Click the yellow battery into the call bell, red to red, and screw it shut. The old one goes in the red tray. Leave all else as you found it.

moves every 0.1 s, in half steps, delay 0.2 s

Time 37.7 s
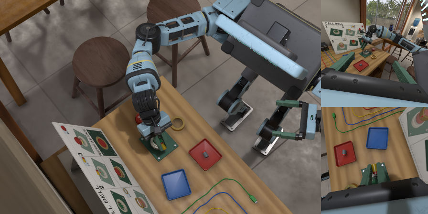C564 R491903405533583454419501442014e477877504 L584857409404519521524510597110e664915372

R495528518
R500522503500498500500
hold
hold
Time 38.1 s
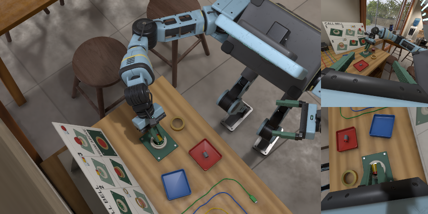C564 R489908411536583457423501437014e475881509 L584857409404519521524510597110e664915372

hold
hold
R499506499
R499512499
R501518499499498499500
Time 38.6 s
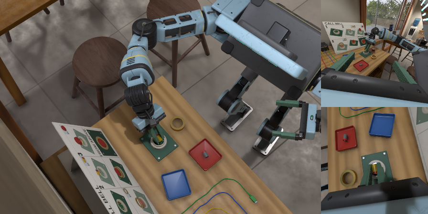C564 R489909411536583457423501437014e475881509 L584857409404519521524510597110e664915372

R500520500e498504504
R500514500500500500500
hold
R500502500
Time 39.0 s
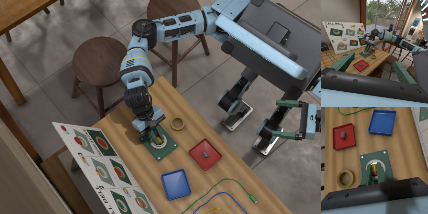C564 R489912410537582456423501436014e475882509 L584857409404519521524510597110e664915372

hold
R500502500500500500510
R500502500500500500508
hold
hold
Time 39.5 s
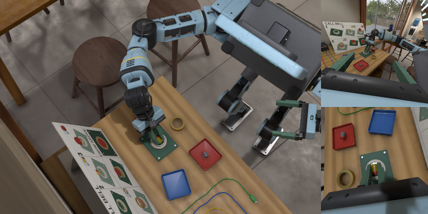C564 R489912411537582456423501436021e475882509 L584857409404519521524510597110e664915372

R499500499504500502500
R497488500516500512500
R497476503531500526500
R496476504544500538500
R497490505554500546500
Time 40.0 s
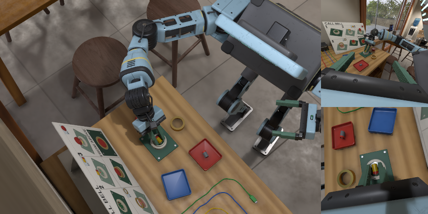C564 R489910411529590467423501436022e477877504 L584857409404519521524510597110e664915372

R497496505547502538500
R497498503532502528478
R497500503516500515500
hold
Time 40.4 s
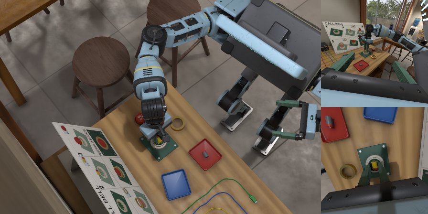C564 R488909412506600495423502437022e487867489 L584857409404519521523510597110e664915372

hold
hold
R500508500
R500518500
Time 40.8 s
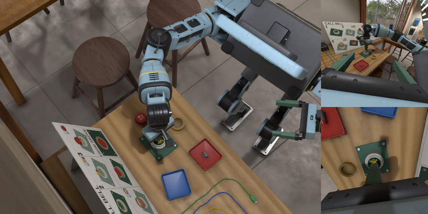C564 R488909412501600500423501437000e487866488 L584857409404519521524510597110e664915372

R500522500
R500520500
hold
R500512500501500499500
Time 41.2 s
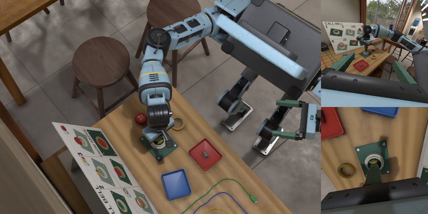C564 R488912412501600499423501437000e487868488 L584857409404519521524510597110e664915372

hold
hold
R500490500
R499470501499506501516
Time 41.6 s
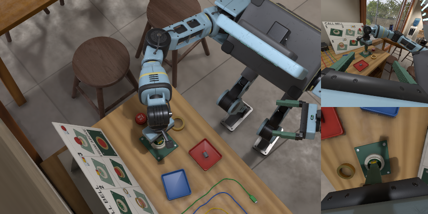C564 R488912412501600500423501437000e487868488 L584857409404519521524510597110e664915372

R488458513486530505500
R475462530474558510526e468474573
R463478546468574509500
R458492555464576505515
